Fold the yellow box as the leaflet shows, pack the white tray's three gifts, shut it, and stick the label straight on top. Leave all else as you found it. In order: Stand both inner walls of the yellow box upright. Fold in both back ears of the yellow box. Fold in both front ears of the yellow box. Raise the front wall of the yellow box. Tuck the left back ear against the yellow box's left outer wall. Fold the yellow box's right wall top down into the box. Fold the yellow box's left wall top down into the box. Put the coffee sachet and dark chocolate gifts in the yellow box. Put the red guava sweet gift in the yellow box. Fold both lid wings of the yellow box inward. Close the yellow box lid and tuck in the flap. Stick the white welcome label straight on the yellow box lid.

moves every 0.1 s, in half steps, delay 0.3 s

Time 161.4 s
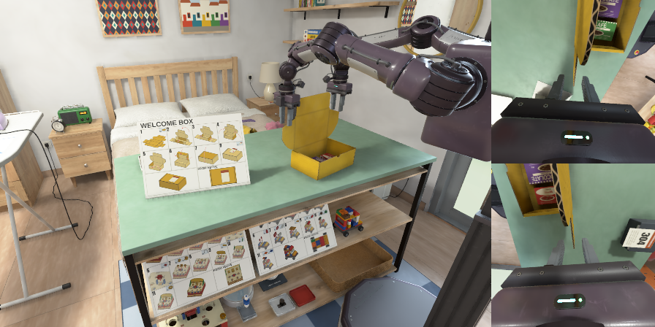C527 R610602578501600498443502582034e665516539 L542602531501600499557498418034e559519465

hold
hold
hold
hold
hold
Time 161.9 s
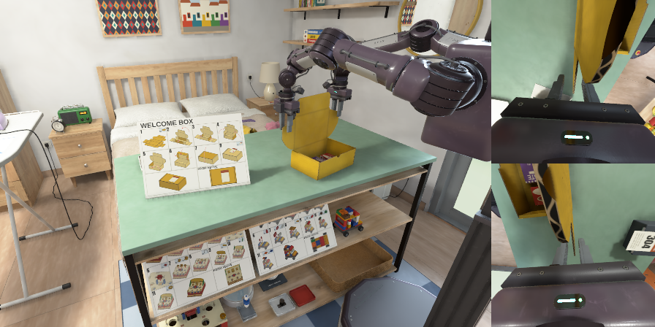C527 R610607577500600499443501582013e666520541 L542607530501600499557498418034e558523466

hold
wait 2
R497506506499504499500 L495506506499496499500
R500504500500516497500 L499504501500484500500
R504504493501532499500 L505504494499468501500
R505504486501546499500 L512504490499454501500
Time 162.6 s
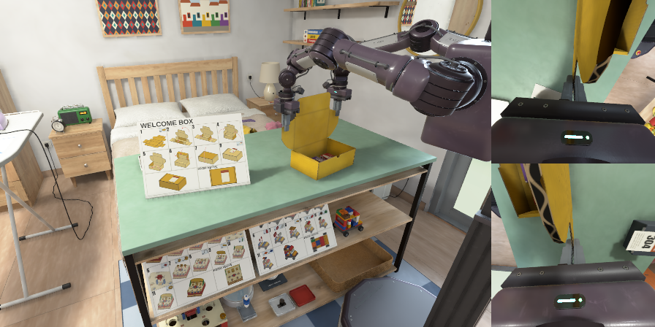C527 R610607577501600499443501582002e666520541 L542607530501600499557498418002e558523466

R506504479500554500500e563476518 L518504487500446500500e459476448
R505504474500562500500 L522504488500438500500e467466447
R502504472500568500500 L527504489500432500500e470474453
R496504472500570500500 L531504493499430499500e475478457
R492504471500572500500e541482509 L531504496499428499500e479480461
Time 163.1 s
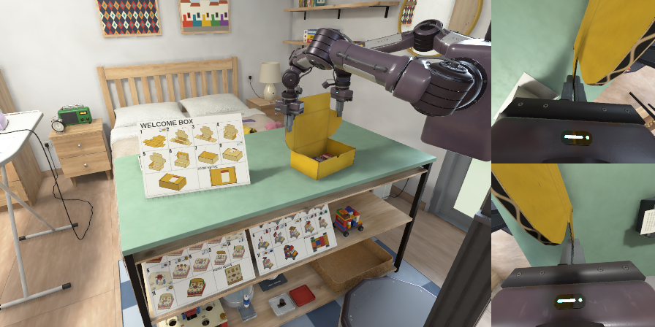C527 R612607573500600500472500596002e672519543 L545607527500600500580500441002e553522461

R486504471500572500500e536480506 L533504500501426499500e480484465
R484504471500572503500e530480503 L534504505501428499500e485478469
R482506475500570503500e526480502 L531504510501432499500e489482479
R481506479500564503500e520488502 L529504513501436499500e490492485
R480506484499556501500 L523506513501444499500
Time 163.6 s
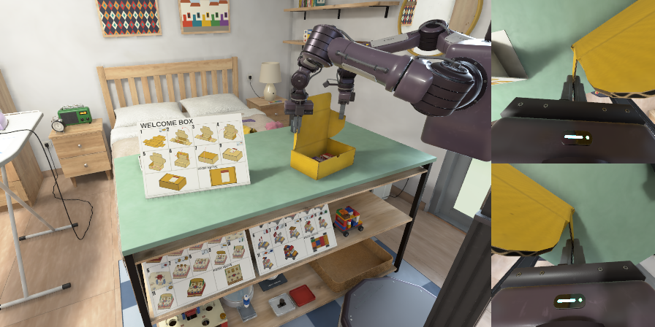C527 R612607564499600501538499593002e676519545 L554607524499600501600501504002e551520457

R481506488500546503500 L517506514501454499500
R490510488507532507500 L514510505509468503500
R500516486516520512500 L515514495516480509500
R511522480525508518500 L516522482525492515500
R516528477529502522500 L518528478530498520500
